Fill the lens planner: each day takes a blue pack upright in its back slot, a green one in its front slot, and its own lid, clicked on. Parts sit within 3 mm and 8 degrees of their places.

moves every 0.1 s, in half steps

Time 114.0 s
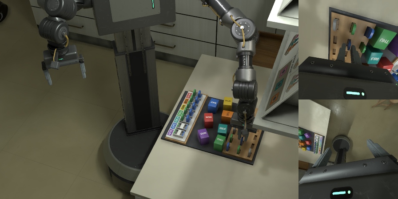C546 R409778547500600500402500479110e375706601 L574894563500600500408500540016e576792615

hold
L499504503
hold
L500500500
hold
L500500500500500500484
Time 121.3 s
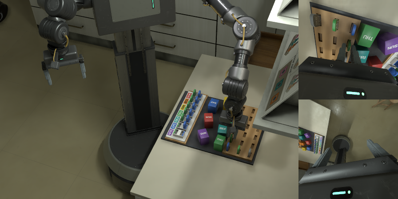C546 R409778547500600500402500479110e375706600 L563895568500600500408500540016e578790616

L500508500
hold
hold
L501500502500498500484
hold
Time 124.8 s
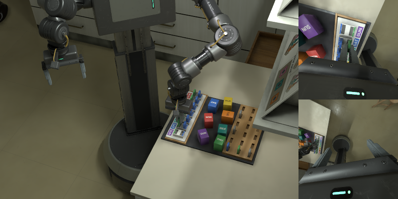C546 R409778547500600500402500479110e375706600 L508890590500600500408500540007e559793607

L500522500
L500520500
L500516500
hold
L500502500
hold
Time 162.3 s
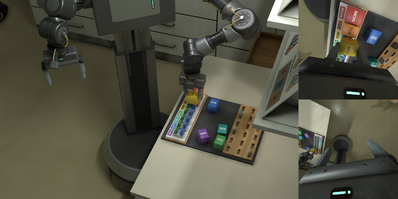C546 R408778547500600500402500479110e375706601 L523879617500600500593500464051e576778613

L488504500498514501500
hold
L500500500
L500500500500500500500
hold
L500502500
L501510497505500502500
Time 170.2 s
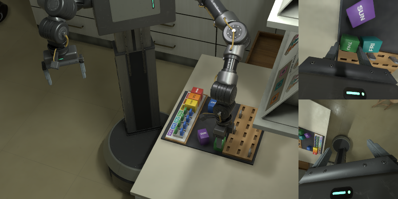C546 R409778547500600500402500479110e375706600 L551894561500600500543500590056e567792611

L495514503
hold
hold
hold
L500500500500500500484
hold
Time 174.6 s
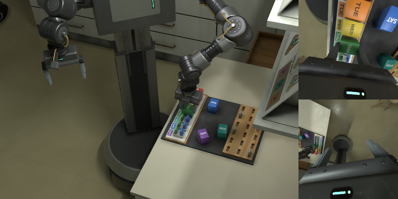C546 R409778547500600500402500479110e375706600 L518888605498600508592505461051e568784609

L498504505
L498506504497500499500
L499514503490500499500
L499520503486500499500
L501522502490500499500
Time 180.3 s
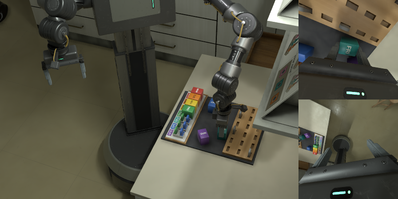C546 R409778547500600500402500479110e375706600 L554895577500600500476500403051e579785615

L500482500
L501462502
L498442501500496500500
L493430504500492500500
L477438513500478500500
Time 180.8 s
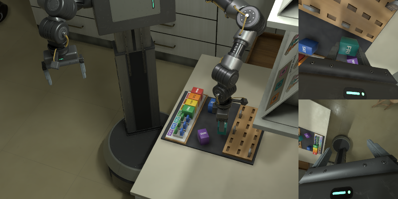C546 R409778547500600500402500479110e375706600 L553884578500600500479500402051e582777617

L459458521501460502500
L441478529501442502500
L430492535500428500500
L422500542502422499500
L422502542502420499500
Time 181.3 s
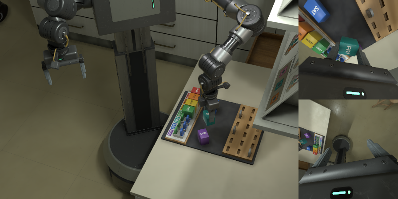C546 R409778547500600500402500479110e375706600 L537878586500600500534500406051e580778615

L422500540500420500500e466520480
L423500539500422500500
L429500538500426500500
L440500532500436500500
L457504522500456500500
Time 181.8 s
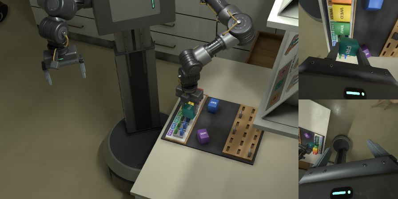C546 R408778547500600500402500479110e375706600 L518878596500600500586500449051e571784610

L474508515500474500500
L488504507500486500500
hold
L500500500
hold
L500502500
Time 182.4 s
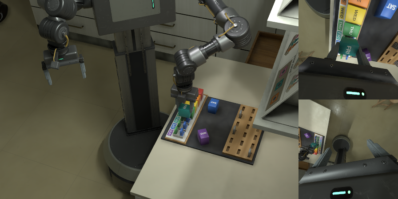C546 R409778547500600500402500479110e375706600 L514879597500600500592500461051e568785609

L501510497505500502500
L502522495511500503500
L502534492511500503500
L502538495510500501500
L501530497505500502500
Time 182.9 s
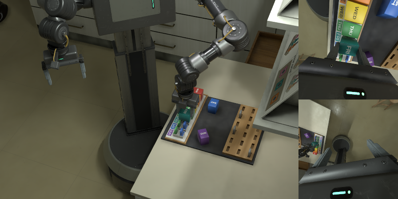C546 R409778547500600500402500479110e375706600 L515886596498600508592505461051e566790610

L500516500
L498506505
L497504511
L498504508
L498506504497500499500
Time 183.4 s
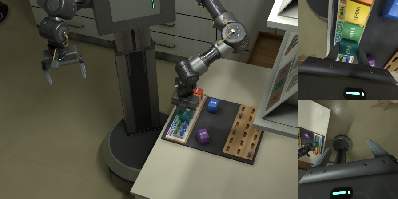C546 R409778547500600500402500479110e375706600 L514889597498600508592504461051e566792610

L499514503490500499500
L499520503486500499500
L500522500490500499500
L500520500
L500514500
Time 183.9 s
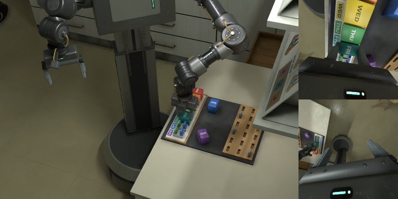C546 R409778548500600500402500479110e375706600 L514892597500600500592500461051e566795611

hold
L499512498500500500500
hold
hold
L499504498
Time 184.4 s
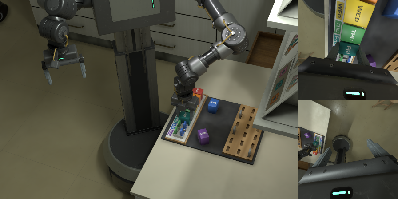C546 R409778548500600500402500479110e375706600 L514892597500600500592500461051e566795611

L499496498
L499494498
hold
hold
L499496498
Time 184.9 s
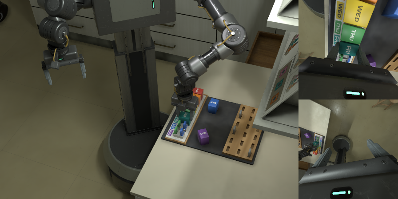C546 R409778547500600500402500479110e375706600 L514892597500600500592500460051e566795611

L499500498500500500510
hold
hold
hold
L500498500
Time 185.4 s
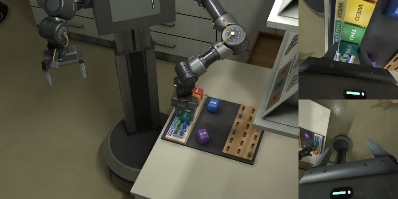C546 R408778547500600500402500479110e375706600 L514892597500600500592500460061e566795611

L501482502
L501466502500498500500
L506456503500494500500
L511456507500484500500e515464498
L526470517500466500500e528478509
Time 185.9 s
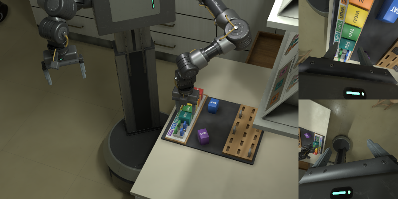C546 R408778547500600500402500479110e375706600 L516883598500600500595500469061e569789611

L542486525500446500500
L556496530500430500500e554494529
L562500536502422499500e554484529
L562500536500420500500e557488536
L562498536500420500500e560496544
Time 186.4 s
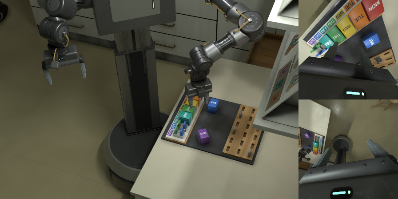C546 R409778547500600500402500479110e375706600 L532882607500600499593500536061e583786619

L562500536502420499500
L562504536500420500500
L557518532500426500500
L549530530500436500500
L534530520500454500500
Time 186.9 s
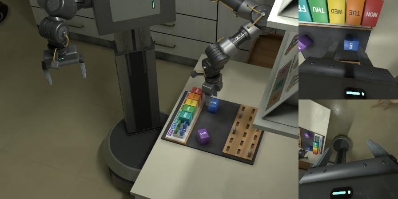C546 R409778547500600500402500479110e375706600 L546886616500600500550500587061e597789633

L520524511500472500500
L509514504500488500500
hold
hold
hold
L501508502
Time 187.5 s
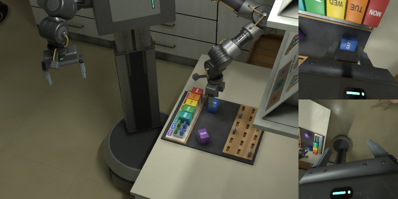C546 R409778547500600500402500479110e375706600 L548889617500600500542500591061e599791636

L501518502500498500500
L498526501
L498528501
L500522500
L500512500
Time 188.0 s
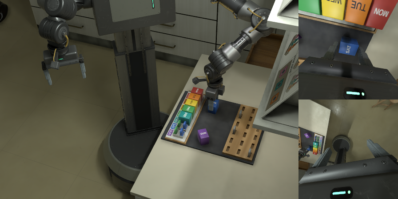C546 R409778547500600500402500479110e375706600 L548895617500600500542500591061e598796636

L500506500
hold
hold
L500500500500500500479
hold
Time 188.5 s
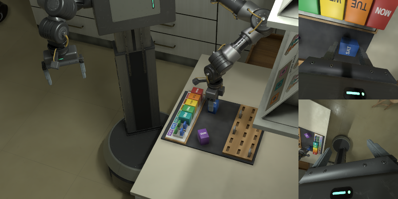C546 R409778547500600500402500479110e375706600 L548896617500600500542500591059e598796637

hold
hold
hold
hold
L498482501500500500490e501482493
L497462499500498500500
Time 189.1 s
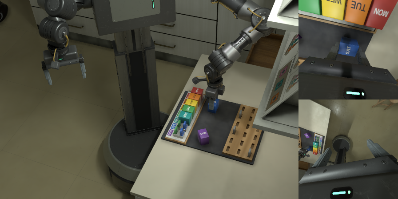C546 R409778547500600500402500479110e375706600 L548893617500600499541501591051e598795636

L488442491502486499500
L477430483502472499500
L460440470500452500500
L445458460500436500500e454468443
L437480453502426499500e439472433
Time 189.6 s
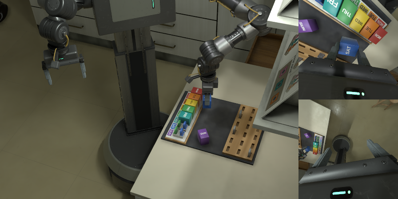C546 R409778547500600500402500479110e375706600 L538879610500600500502500600051e593785627

L435492450502422499500e433486439
L435498450500420500500e437500450
L436500451498422501500e435496454
L434500452498420501500e431496456
L436498451500422500500e435504463
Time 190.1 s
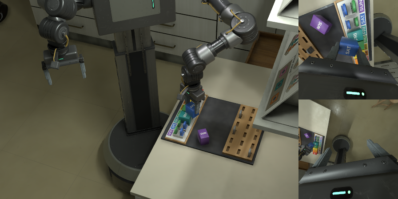C546 R409778547500600500402500479110e375706600 L521878596500600500433500574051e575783613

L440500456500428500500e439510470
L450500464500440500500
L465502474498458501500
L480506486498474501500
L492506493500488500500
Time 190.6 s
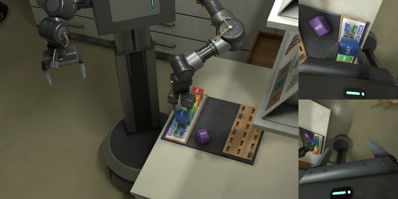C546 R408778547500600500402500479110e375706600 L510879588500600500408500540051e563786607

hold
hold
hold
L501510497503500501500
L502522495508500502500
L502532495511500503500
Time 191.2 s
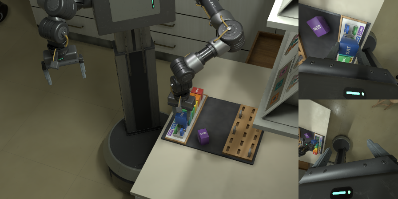C546 R408778547500600500402500479110e375706600 L510881588500600502408499539051e561788607

L502538496511500503500
L502530499507500501500
L500516500
L498508505
L496504509
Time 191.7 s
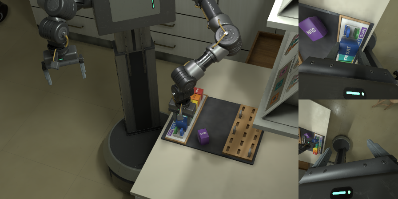C546 R408778547500600500402500479110e375706600 L511889587498600509408495539051e559792607

L497502506498500501500
L498504504496500500500
L498514504490500499500
L499522503487500498500
L500522500490500499500
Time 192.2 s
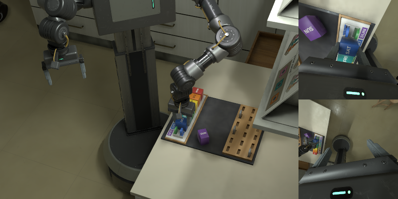C546 R409778547500600500402500479110e375706600 L510891588500600502408499539051e560795608

L500520500
L500514500
hold
hold
L500502500
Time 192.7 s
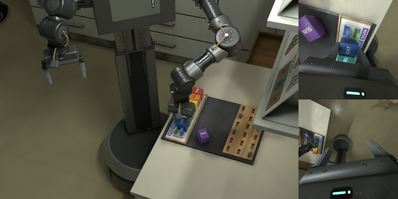C546 R408778548500600500402500479110e375706600 L510893588500600500408500539051e560796609

L500496500
L500494500
hold
hold
hold
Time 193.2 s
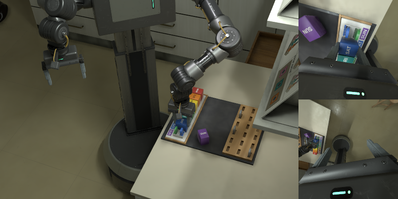C546 R409778547500600500402500479110e375706600 L510892588500600500408500539051e560796609

hold
L499500498
L499502498500500500510
hold
L500502500
hold
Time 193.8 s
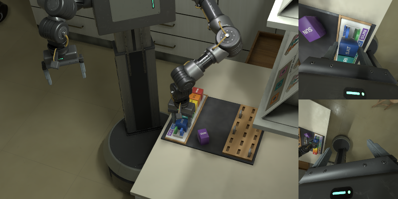C546 R409778547500600500402500479110e375706600 L510893588500600499408500539061e560796609

L501498502
L501482502e502482495
L500466500
L503456498500504500500
L509454492500512500500
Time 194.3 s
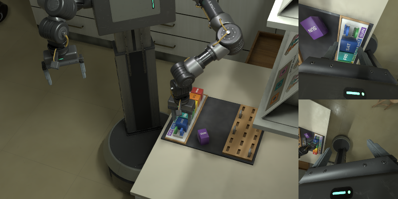C546 R409778547500600500402500479110e375706600 L511886588500600499409500540061e561791608

L524468482502532499500
L542486469502552499500
L559496457500568500500
L566502451500580500500e521470504
L565516452500580500500e510478501
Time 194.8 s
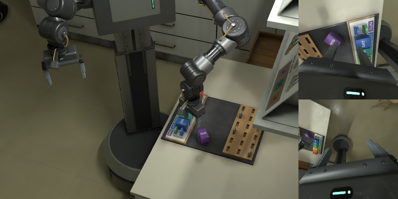C546 R409778547500600500402500479110e375706601 L523882579500600500441500580061e567783608

L556528457500570500500
L541530470500552500500
L526524481500532500500
L511512491498514501500
hold
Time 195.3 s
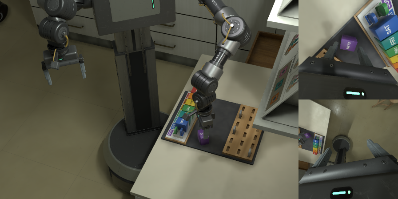C546 R409778547500600500402500479110e375706600 L533889571500600500478500598061e566784608

L501500502
hold
L500502500
L500508500
L500516500
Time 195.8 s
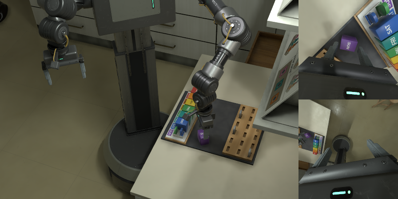C546 R409778547500600500402500479110e375706600 L533889572500600500478500598061e567784609

L498524501
L498528501
L500522500
L500514500
L500506500
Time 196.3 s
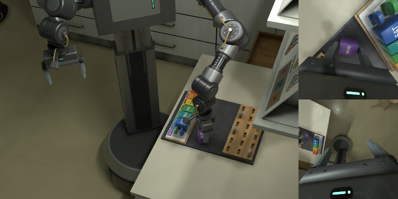C546 R409778547500600500402500479110e375706600 L533895572500600500478500598061e565789609

hold
L500500500500500500479
hold
hold
hold
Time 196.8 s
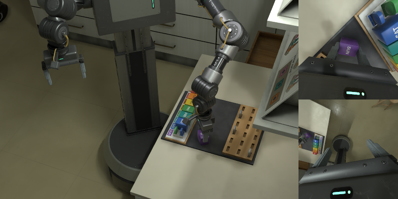C546 R409778547500600500402500479110e375706600 L532896572500600500478500598051e565789609

hold
hold
L497482502500508500500
L493462504500520500500
L484440504500538500500
L474430508500558500500e492432486
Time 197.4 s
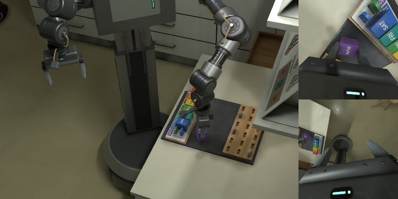C546 R409778547500600500402500479110e375706600 L530886572500600499500501600051e566783608

L468438509500572500500e485436486
L466460510502578499500e478454490
L467480512502580499500e472468488
L468492509500582500500
L466500510500582500500
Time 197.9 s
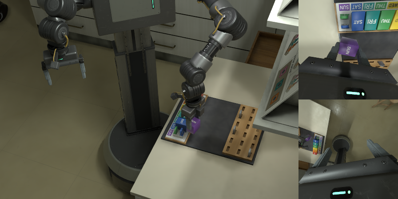C546 R409778547500600500402500479110e375706600 L521878575500600500568500573051e560771605

L466500510500580500500e476498491
L465500511500582500500e477502492
L466500510500582500500e472492491
Re500498500 L465500508500582500500e475498493
L468500509501578502500e482502492
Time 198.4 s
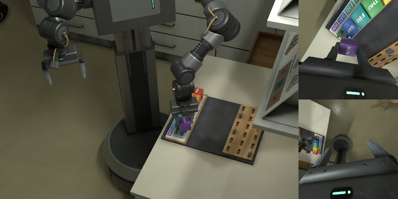C546 R408778547500600500402500479110e375706600 L512878577500600500600500505051e553770602

L471500510501574502500e480496493
L474500508500566500500
L481502506500546500500e485504497
L489506504500528500500e496514498
L497506502e502514499
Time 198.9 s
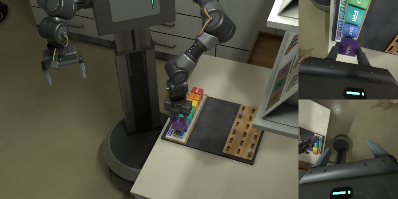C546 R408778547500600500402500479110e375706601 L506879579500600500592500461051e548770601

L500502500498504501500
L500500500
hold
L498500501502498499500
L499510498505500502500
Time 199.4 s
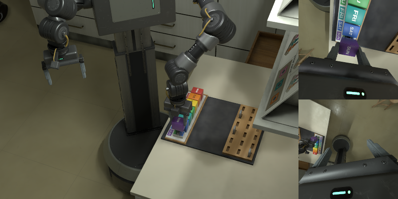C546 R409778547500600500402500479110e375706601 L506880579500600500592500461051e548771601

L502522495511500503500
L503534494511500503500
L502538495510500501500
L499530498
L500516500
